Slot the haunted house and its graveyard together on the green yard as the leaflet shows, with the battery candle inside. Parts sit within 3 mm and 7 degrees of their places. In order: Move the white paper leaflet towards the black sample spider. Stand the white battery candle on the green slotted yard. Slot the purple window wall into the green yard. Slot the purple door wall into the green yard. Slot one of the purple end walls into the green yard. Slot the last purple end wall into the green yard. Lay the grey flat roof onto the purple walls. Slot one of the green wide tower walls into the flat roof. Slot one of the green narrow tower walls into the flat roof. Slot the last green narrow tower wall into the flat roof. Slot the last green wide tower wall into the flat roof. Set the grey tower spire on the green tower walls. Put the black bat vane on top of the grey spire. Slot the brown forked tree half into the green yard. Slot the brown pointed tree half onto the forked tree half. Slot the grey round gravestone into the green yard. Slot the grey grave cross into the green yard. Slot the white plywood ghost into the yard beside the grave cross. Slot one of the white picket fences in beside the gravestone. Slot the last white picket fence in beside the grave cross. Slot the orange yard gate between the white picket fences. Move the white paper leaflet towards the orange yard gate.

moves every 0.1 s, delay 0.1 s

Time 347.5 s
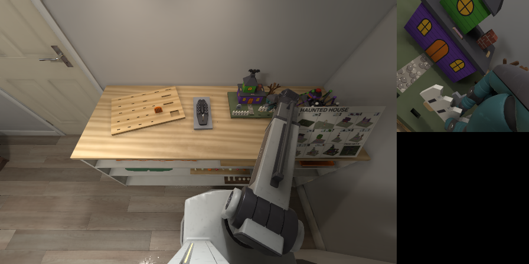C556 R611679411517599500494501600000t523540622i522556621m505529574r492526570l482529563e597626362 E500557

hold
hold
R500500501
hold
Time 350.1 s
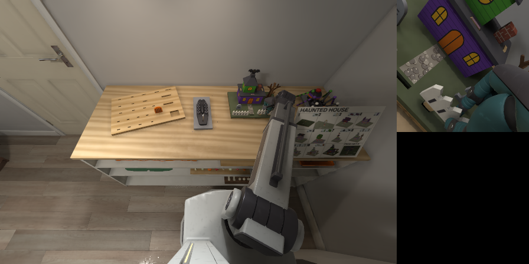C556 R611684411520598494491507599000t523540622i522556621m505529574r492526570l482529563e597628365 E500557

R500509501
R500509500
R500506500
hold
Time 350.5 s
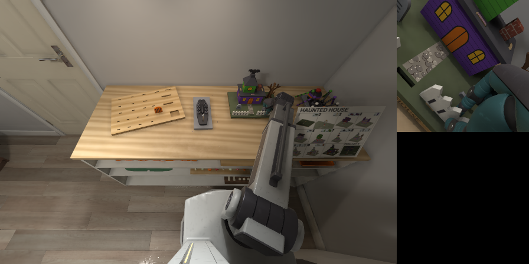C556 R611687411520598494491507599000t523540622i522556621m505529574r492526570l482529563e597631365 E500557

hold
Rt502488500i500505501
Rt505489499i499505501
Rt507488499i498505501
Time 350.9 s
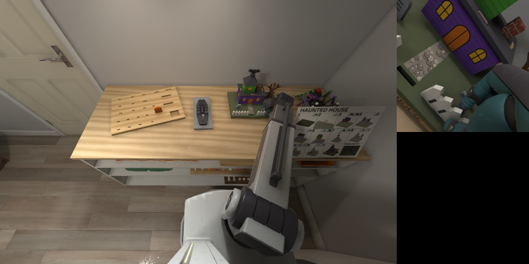C556 R611687411520598494491507599000t524535622i521558622m505529574r492526570l482529563e597631365 E500557

Rt500490500i499505501
Rt495496501i500505501
Rt494500501i501505501
Ri501505500
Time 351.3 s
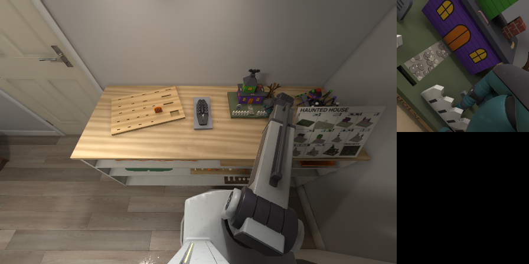C556 R611687411520598494491507599007t523525622i521565623m505529574r492526570l482529563e597631365 E500557

Ri501505500
Rt499501500i500505500
Rt499500500i500505500
Ri500503500
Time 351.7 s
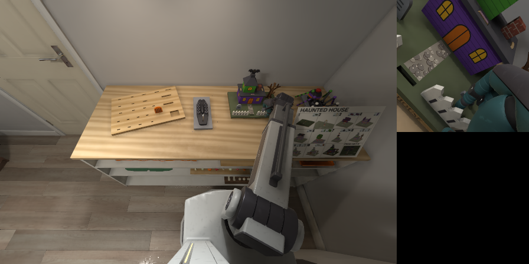C556 R611687411520598494491507599009t522527622i521571624m505529574r492526570l482529563e597631365 E500557

Ri500497499
R500498501
R500488501
R499475501
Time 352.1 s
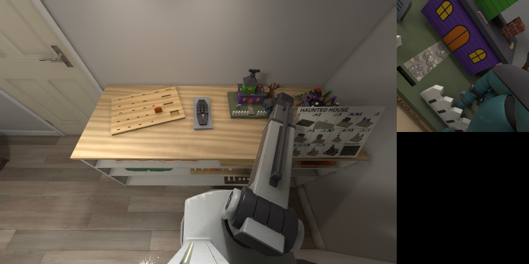C556 R611686411520598494491507599007t521527622i521569623m505529574r492526570l482529563e597631365 E500557

R493465501
R483461503500499501500
R467471506
R453485508500498502500
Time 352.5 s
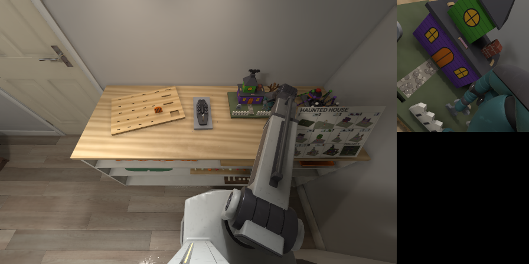C556 R604671413519598495490507599007t521526622i521568623m505529574r492526570l482529563e591618365 E500557

R445495509500498502500
R443499510501498502500
R442500509501498503500
R442501508500498503500
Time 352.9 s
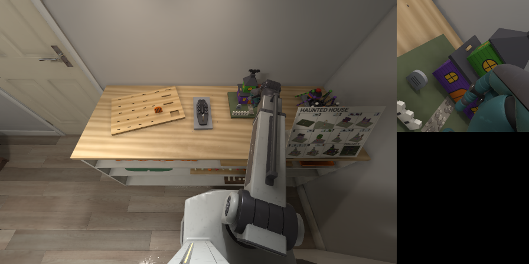C556 R580670416517598496487506599007t521526622i521568623m505529574r492526570l482529563e573617367 E500557

R443501508500498503500
R442501508501498503500
R441500507501497503500
R442500506
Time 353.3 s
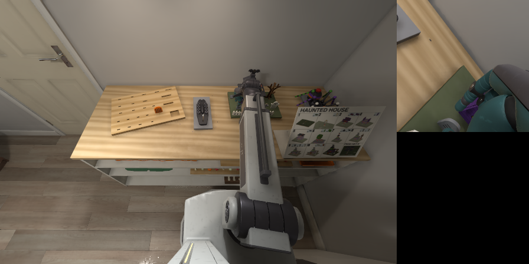C556 R556670419514599497484505599007t521526622i521568623m505529574r492526570l482529563e555617369 E500557

R443500505500498503500
R442501504500498503500
R442501504500497503500
R442500504501497503500
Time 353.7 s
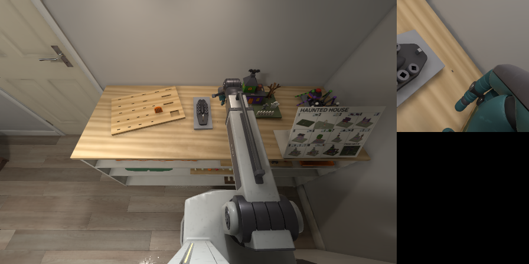C556 R531670420512599498481505598007t521526622i521568623m505529574r492526570l482529563e537617370 E500557

R443500503501498503500
R443500502500498503500
R443501501500498503500
R442500501500498503500
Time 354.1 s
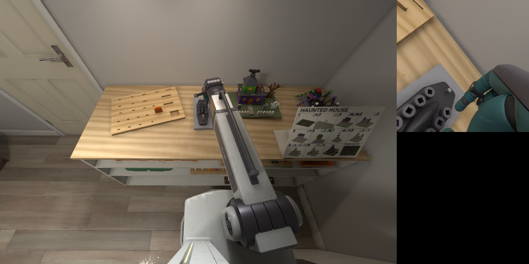C556 R507670421509600499478503598007t521526622i521568623m505529574r492526570l482529563e519617372 E500557

R442500500500498503500
R442500500500497503500
R443501499
R443500499501498503500
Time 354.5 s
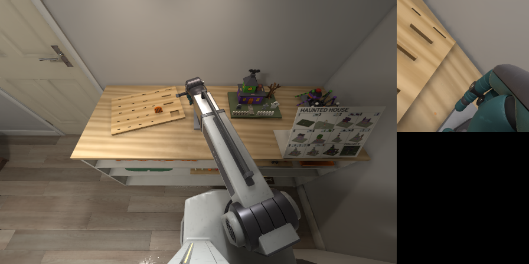C556 R483670420506600499475503597007t521526622i521568623m505529574r492526570l482529563e500618373 E500557

R443500498501498503500
R443500497500498503500
R443500497500498503500
R444500497500498503500
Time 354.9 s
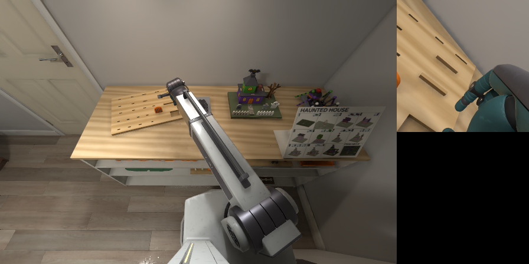C556 R459670419503600500473501596007t521526622i521568623m505529574r492526570l482529563e481618373 E500557

R446500496500497503500
R452501496
R465505497500499502500
R480509499500499502500
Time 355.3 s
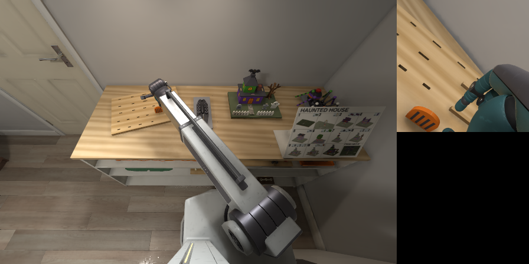C557 R436678414501600500470501595007t521526622i521568623m505529574r492526570l482529563e462626369 E500557

R492510500
R498509500
hold
R501501501
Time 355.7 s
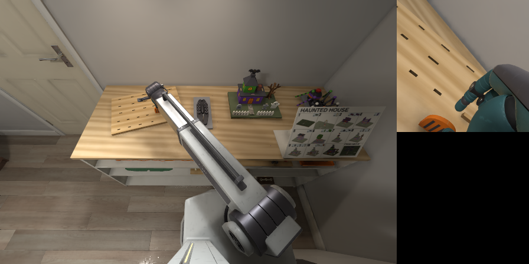C557 R433682414500600500469500595007t521526622i521568623m505529574r492526570l482529563e461629369 E500557

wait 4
R502500501
hold
hold
R501499500
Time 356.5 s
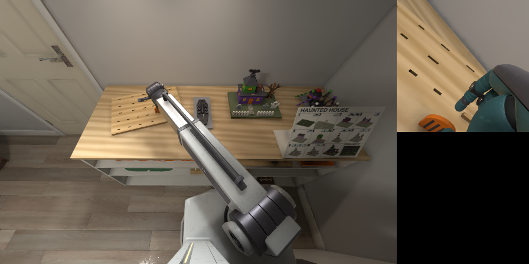C557 R434682414500600500469500595007t521526622i521568623m505529574r492526570l482529563e461629369 E500557

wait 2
R501508500
R501515500
R501518500
R500515501
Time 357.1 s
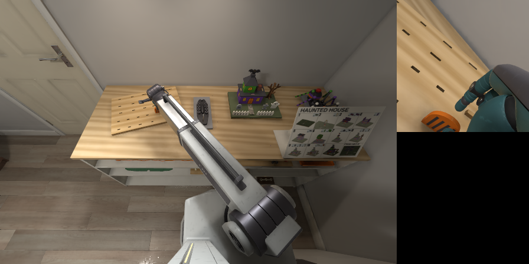C557 R434687414500600500470500595007t521527622i521568623m505529574r492526570l482529563e461633369 E500557

R501508501
R501503500
hold
hold
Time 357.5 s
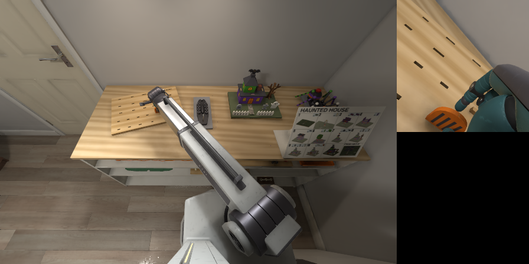C557 R434689413500600500469500595007t521526622i521568623m505529574r492526570l482529563e461635369 E500557

Rt500508500i500495500
Rt500513500i501495500
Ri501495500
Ri500495500
Ri500495499
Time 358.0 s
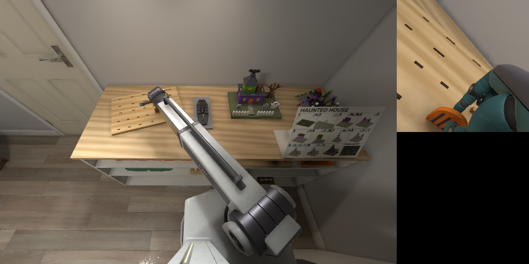C557 R434689414500600500469500595000t521538622i522563623m505529574r492526570l482529563e461635369 E500557

Ri499492498
Ri499491498
Ri499494499
Rt499501499i500494498
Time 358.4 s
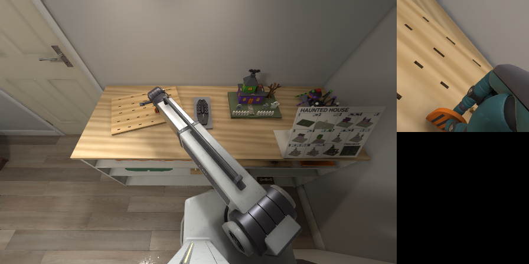C557 R434689414500600500469500595000t521538623i521556621m505529574r492526570l482529563e461635369 E500557

Rt499503499i500490497
Rt499505498i500490496
Rt499508497i499489496
R501499501t501511497i498492497
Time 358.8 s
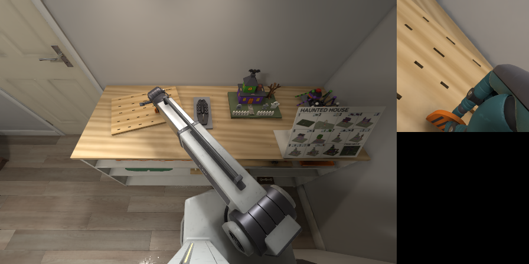C557 R434689414500600500469500595000t520536623i522553620m505529574r492526570l482529563e461635369 E500557

R501495501
R501490501
R501481500
R504474501
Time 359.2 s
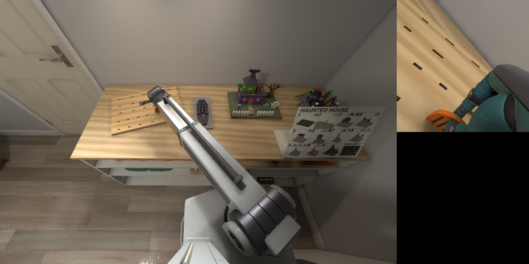C557 R434686414500600500469500595000t520537623i520554621m505529574r492526570l482529563e461632369 E500557

R517470502500501500500
R533474503500502500500
R547482503500502500500
R555491504500502500500
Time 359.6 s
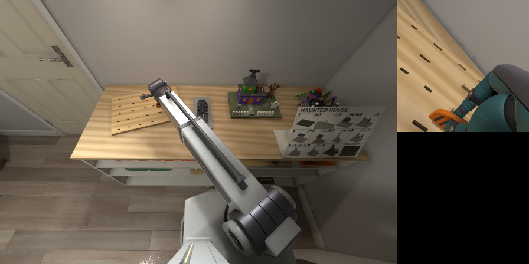C557 R443675414500600500471500596000t520537623i520554621m505529574r492526570l482529563e471623369 E500557

R558495504500502500500
R558496503500503500500
R559496502
R559496502500502499500
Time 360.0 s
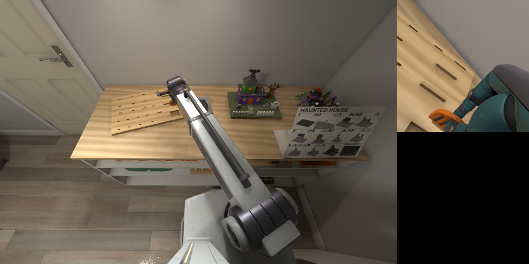C556 R469666419499600500474499597000t520537623i520554621m505529574r492526570l482529563e495615371 E500557

R559496501500503499500
R559496500
R559496499500503499500
R559496499499503500500
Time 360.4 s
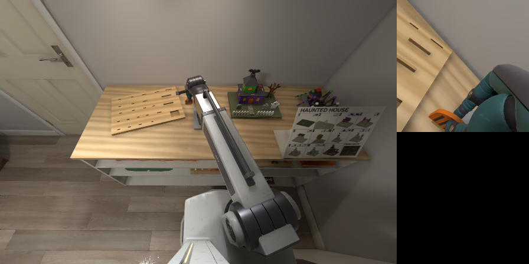C556 R493664419499600501477499597000t520537623i520554621m505529574r492526570l482529563e514613369 E500557

R559496498499503500500
R559496497
R559495496500502499500
R559495496500503499500
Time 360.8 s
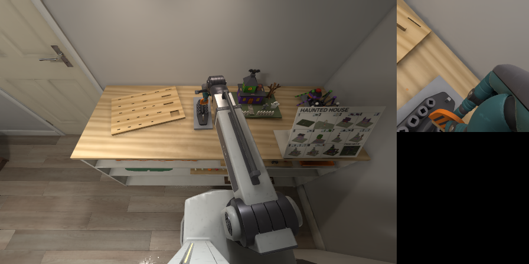C556 R517662418499600500480500598000t520537623i520554621m505529574r492526570l482529563e533612367 E500557

R559496495500503499500
R558497494500503499500
R558496493
R558496492500502500500
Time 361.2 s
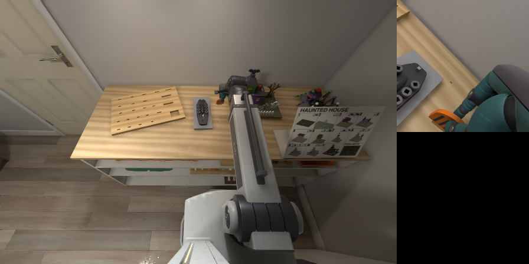C556 R538661416499600500484500599000t520537623i520554621m505529574r492526570l482529563e547611364 E500557

R558496491500503500500
R557496491499503499500
R557496490499503499500
R557497489
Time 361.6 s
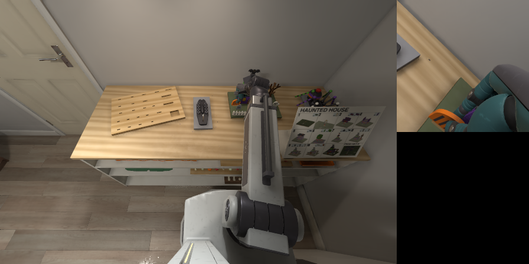C556 R565659412499600500488500599000t520537623i520554621m505529574r492526570l482529563e570609360 E500557

R555502489500502499500
R550509490500502499500
R538522493500502500500
R525531496
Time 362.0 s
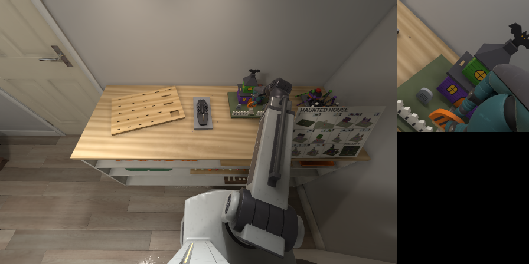C556 R586661407499600500490499600000t520537623i520554621m505529574r492526570l482529563e586612356 E500557

R512532498499501499500
R504525500
R501516501
R500510501
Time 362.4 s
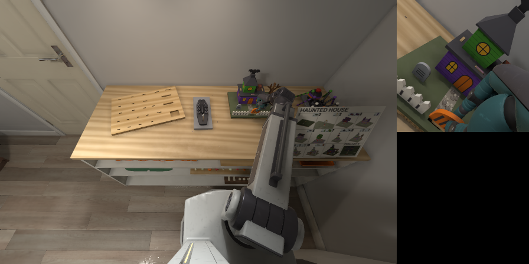C556 R591673406499600500491500600000t520537623i520554621m505529574r492526570l482529563e588621356 E500557

R500505500
hold
hold
hold
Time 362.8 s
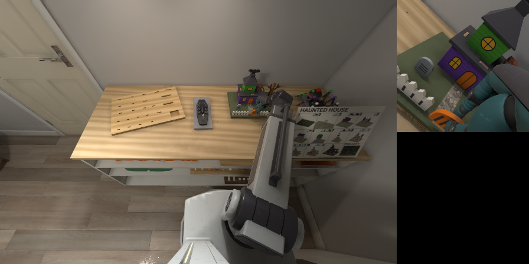C556 R591674406500600500492500600000t520537623i520554621m505529574r492526570l482529563e588622356 E500557

hold
hold
R499501501
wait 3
R500501503497500500500
R500502505495501500500
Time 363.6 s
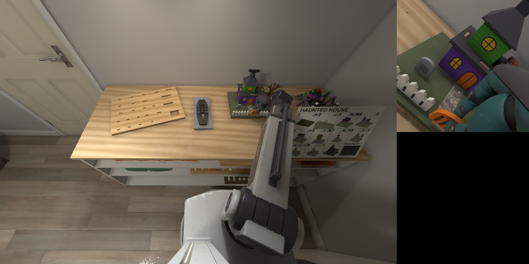C556 R591675406500600499492500600000t520537623i520554621m505529574r492526570l482529563e588622357 E500557

R500502506493501500500
R500502506492501501500
R499502507492501501500
R499502508493501500500
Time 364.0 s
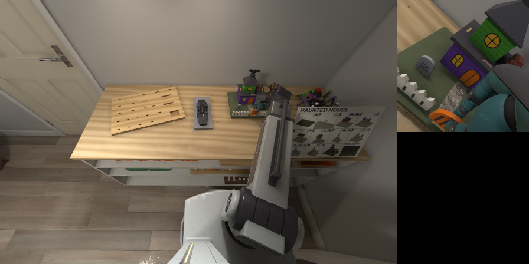C556 R591676408499599489493511599000t520537623i520554621m505529574r492526570l482529563e588621364 E500557

R500503510495501500500
R500503511497500500500
R500504508
R500504504
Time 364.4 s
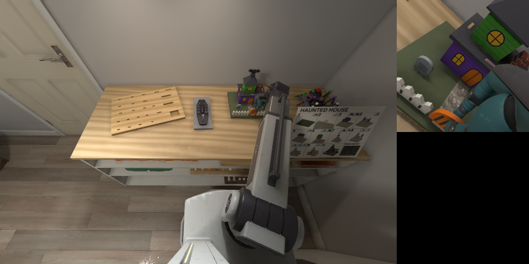C556 R590677412499599483494517598000t520537623i520554621m505529574r492526570l482529563e588621370 E500557

R500505501
R500507500
R500509500
R500509501
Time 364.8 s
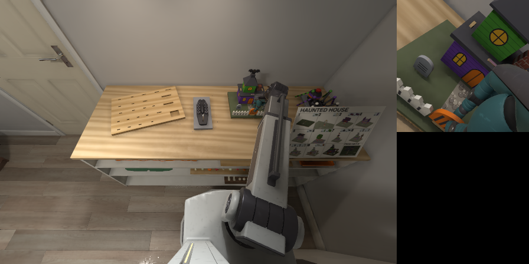C556 R591679412499599483493517598000t520537623i520554621m505529574r492526570l482529563e588623370 E500557

hold
hold
hold
Rt503491500i500506502
Rt507487499i499505501
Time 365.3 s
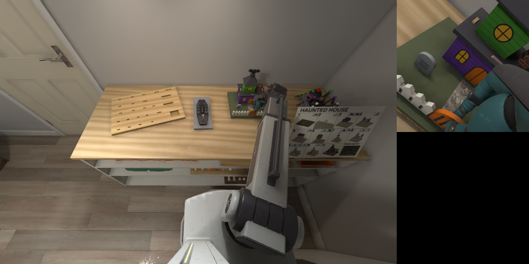C556 R590681412499599483493517598000t520537623i520554621m505529574r492526570l482529563e588624370 E500557

Rt511487499i498505501
Rt502486499i499505501
Rt496495500i501505501
Rt493500500i502505501
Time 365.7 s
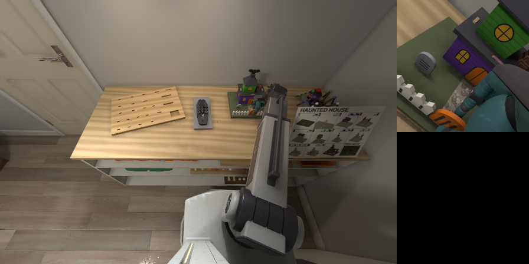C556 R590681412499599483493517598009t528521622i518560622m505529574r492526570l482529563e588624370 E500557

Rt495503500i502505501
Rt498503500i501505501
Rt499502500i501505501
Ri500505500
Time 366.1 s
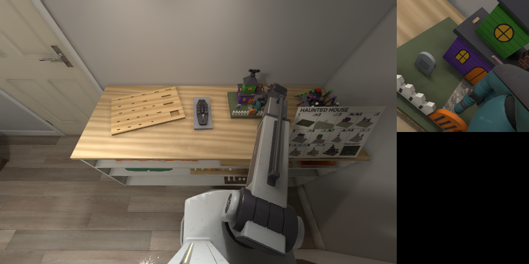C556 R590681412499599483493517598010t522523622i521566623m505529574r492526570l482529563e588624370 E500557

Ri500505500
Ri500505500
R500499500i500505500
R500489500i500505500
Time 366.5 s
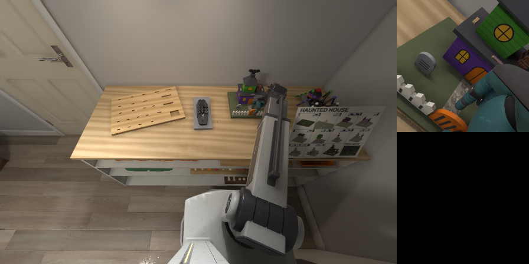C556 R590681412499599483493517598012t522524622i521573624m505529574r492526570l482529563e588624370 E500557

R500476500i500502500
R500464500
R501457501
R501450501
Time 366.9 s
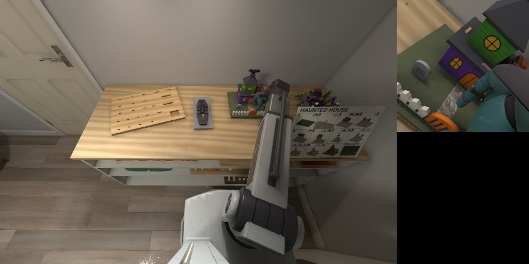C556 R590670412499599483494517598013t521524622i521576624m505529574r492526570l482529563e588613370 E500557

R500447500
R500455500
R500467500
R500483501
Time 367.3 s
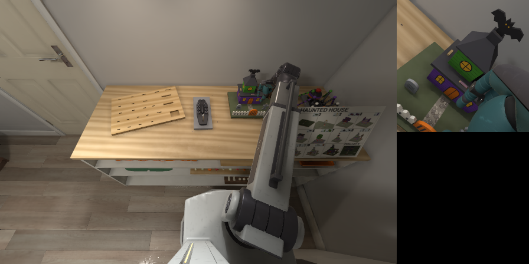C556 R591650412499599484494516598013t521524622i521576624m505529574r492526570l482529563e588597370 E500557

R500494501
hold
hold
B496498500
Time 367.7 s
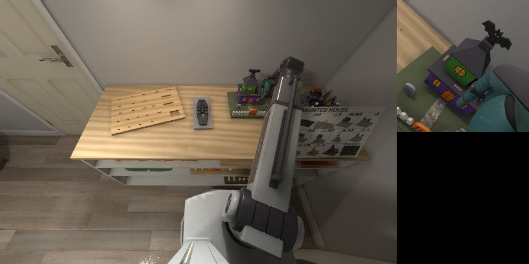C556 R590647412499599483494517598013t521524622i521576624m505529574r492526570l482529563e588596370 E500557

B484494500
B469489500
B459485499
B457484499
